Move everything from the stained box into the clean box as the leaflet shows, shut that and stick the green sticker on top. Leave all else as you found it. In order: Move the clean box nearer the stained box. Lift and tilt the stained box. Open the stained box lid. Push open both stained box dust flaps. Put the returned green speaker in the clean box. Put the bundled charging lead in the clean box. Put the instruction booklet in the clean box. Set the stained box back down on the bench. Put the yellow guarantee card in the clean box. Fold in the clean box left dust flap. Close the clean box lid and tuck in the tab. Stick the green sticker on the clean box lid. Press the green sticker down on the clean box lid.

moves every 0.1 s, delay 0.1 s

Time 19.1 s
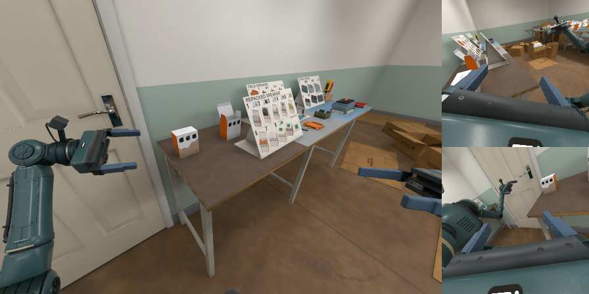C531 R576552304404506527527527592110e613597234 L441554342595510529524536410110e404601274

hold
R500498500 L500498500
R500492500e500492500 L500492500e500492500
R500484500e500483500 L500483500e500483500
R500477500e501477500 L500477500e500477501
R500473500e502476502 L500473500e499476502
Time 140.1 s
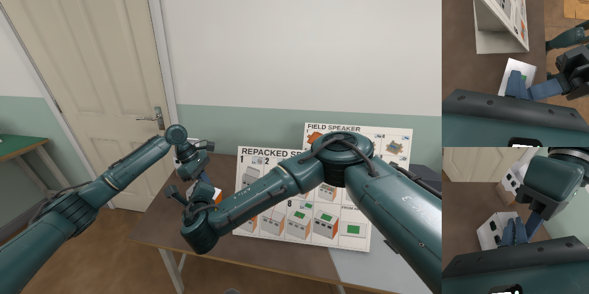C531 R480594343483538591544420541004e555539308 L491597341546586480460501408000e415575304

R492491492
R499492491
R509494488
R521492482
R529490476
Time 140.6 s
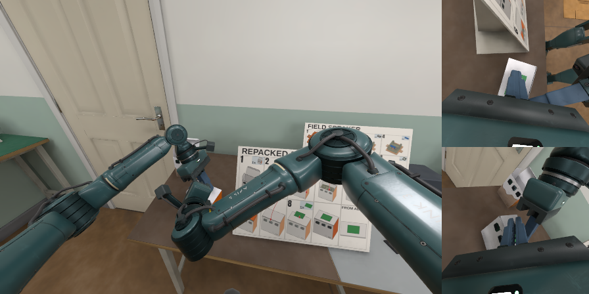C531 R479590338483538591543420541004e554537307 L492597341546586480460501408000e415575304

R531489474
R529491476
R519494485
R508498494
hold
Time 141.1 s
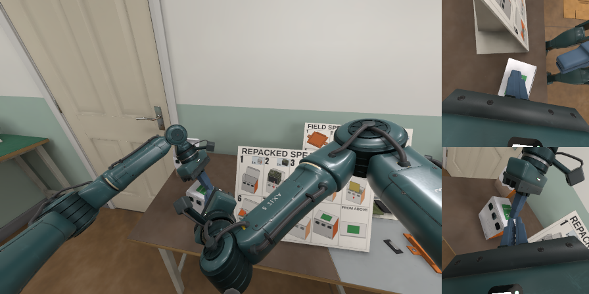C531 R492585326482538591543420542004e563533307 L492597341546586480460501408000e415575304

hold
hold
hold
R501494497500500500540 L500500499
R501488494500500500540 L501497499499499500500
R502485493500500500540 L504497498498498496500
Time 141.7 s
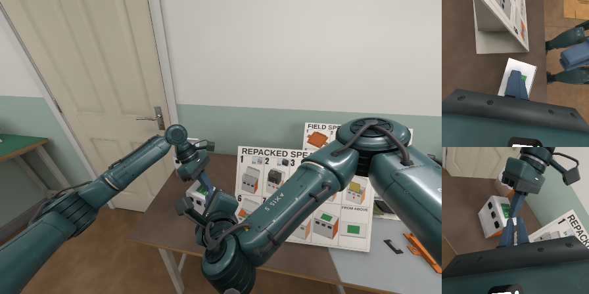C531 R493583325483538591543420542012e564532306 L492597341546586480460500408000e415575303

R502485493500500500540 L506498498497497493500
R501485493500500500535 L504502499498497494500
R501486494 L501504500
R501491496 L494503503
L488502507
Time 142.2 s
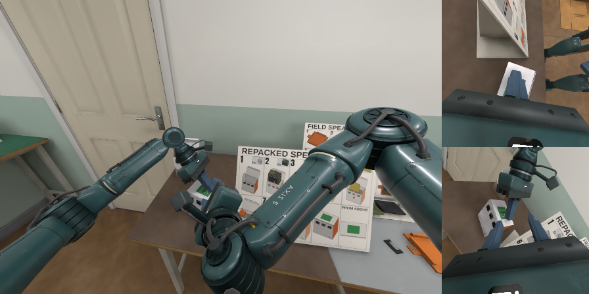C531 R494575321483538591543420541057e564528306 L493597340554582479463501407000e414577302

L483502510
L482502510
L484502509
L485502507
L488500502
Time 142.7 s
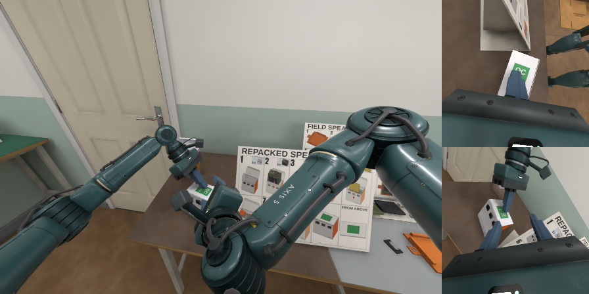C531 R494575321483538591544420541060e564528306 L486596345554582479463501407000e411576301

L491501496
L495501492
L497502492
L504502492
L510502492
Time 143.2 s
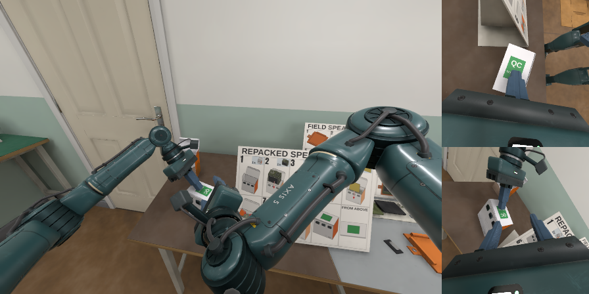C531 R494575321483538591544420541060e565528306 L482597342553582480464501407000e408576299

L515502491
L517502491
L518503490
L518504491
L510495495498500500500
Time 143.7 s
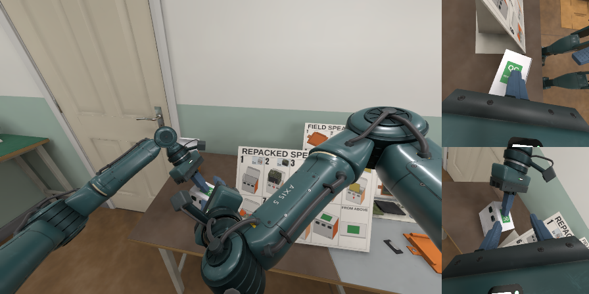C531 R494575321483538591543420541060e565528306 L489595338554582480464501407000e410577300

L500482501498499499540
L483465508499494496540e486485500
L471461510499489494540
L466462511498487492540
L469467510498488493540
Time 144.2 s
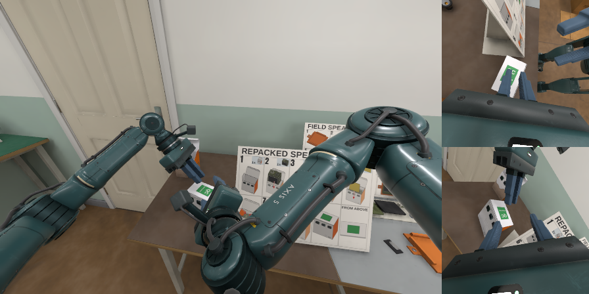C531 R494575321483538591544420541060e565528306 L483581340560578484474501403021e406573300

L480479506499493496534
L492491503500497498500
hold
hold
hold
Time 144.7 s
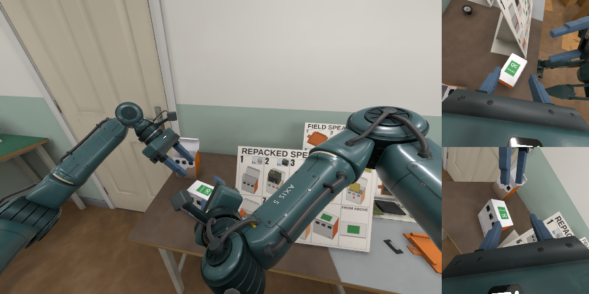C531 R494575321483538591544420541060e565527306 L475574343566574489483501401060e400570297

hold
hold
L511519503
L522538506
L526547508
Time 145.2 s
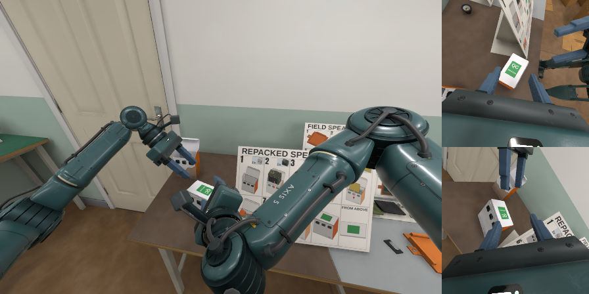C531 R494575321483538591544420541060e565528306 L479579344566574489483500401060e401572297

L524542508
L515530505
L505517502
L500509500
L499507500
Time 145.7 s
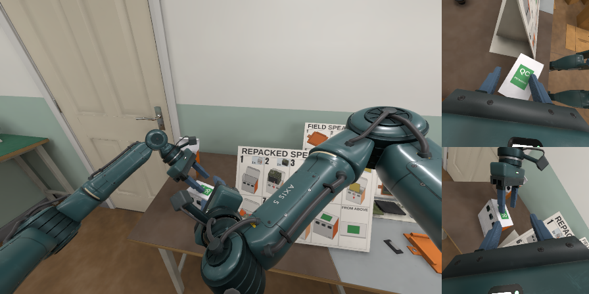C531 R494575321483538591544420541060e565528306 L487595346566574489483500401060e407579297

L499506500
L500505500
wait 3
L500504500500500501500
hold
hold
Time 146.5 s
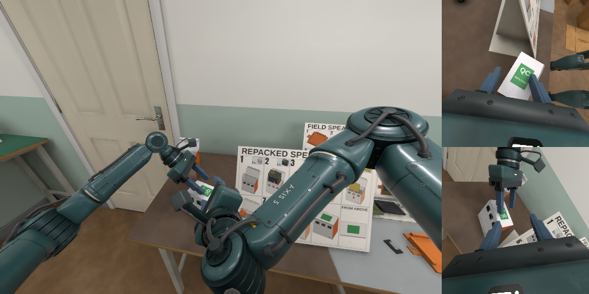C531 R494575321483538591544420541060e564528306 L487596346566574489483500401060e406580296

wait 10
L500503500
L500502500
L500501500
hold
L500500500
hold
L500499500
L500497500
L500496500
L500496500
L500496500
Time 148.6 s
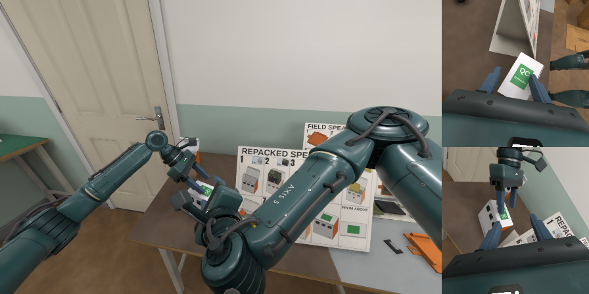C531 R494575321483538591544420541060e565527306 L487595346566574489483500401060e406580297

hold
L500499500
hold
hold
L495490499
L490480497
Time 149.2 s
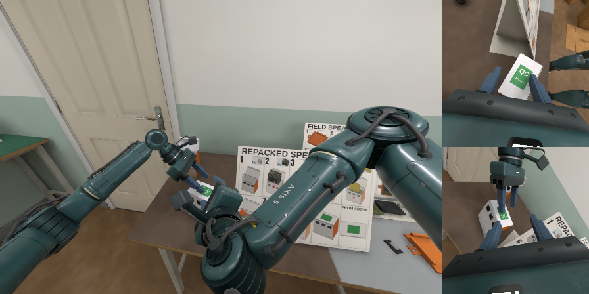C531 R494575321483538591544420541060e565528306 L487594346566574489483500401060e406579297

L487475496
L488476496
L487475496
L487474495
L487473496
